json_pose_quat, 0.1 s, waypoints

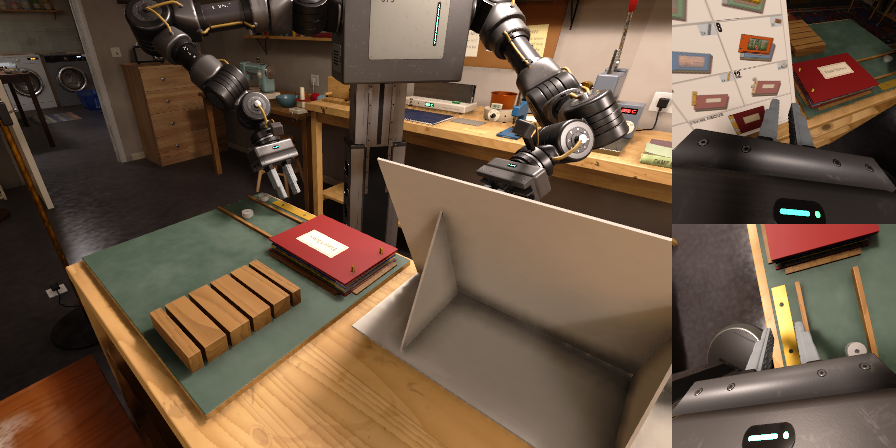R 345 -353 60, 44 32 -84, 59 -81 0, 31. L 665 -68 135, 20 -86 -48, -98 -14 -15, 15. Base. Camera 1156 -391 413, -86 17 -48, 19 98 0
{"right": {"position": [0.345, -0.353, 0.060], "rotation": [0.089, -0.913, -0.295, -0.269], "gripper": 0.031}, "left": {"position": [0.665, -0.068, 0.135], "rotation": [0.283, 0.625, -0.591, 0.424], "gripper": 0.015}, "base": [0.000, 0.000, 0.000]}

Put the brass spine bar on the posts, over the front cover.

{"right": {"position": [0.345, -0.352, 0.040], "rotation": [0.093, -0.913, -0.291, -0.271]}, "left": {"position": [0.665, -0.067, 0.135]}, "base": [0.000, 0.000, 0.001]}
